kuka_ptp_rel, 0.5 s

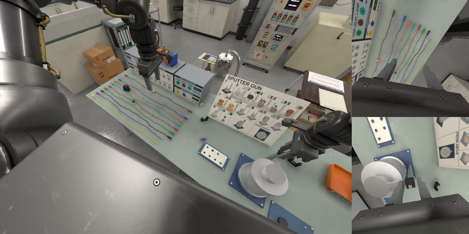R joints 110 45 -121 123 -69 3 87, 439 -312 1064, 0 0 -100, 98 -21 0, 34. L joints 129 40 -127 115 -68 22 -108, 481 310 1181, 0 0 -100, -100 -4 0, 70. Torso joints 862. Base. Camera 115 30 1546, 51 23 -82, 41 -91 0

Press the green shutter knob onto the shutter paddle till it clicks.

R: PTP_REL {A1 7.86, A2 -0.60, A3 1.59, A4 -1.20, A5 -3.34, A6 8.86, A7 -0.52}
L: PTP_REL {A1 -7.51, A2 6.51, A3 -2.03, A4 -6.01, A5 -0.36, A6 -6.93, A7 4.51}
L: GRIP(37.8)
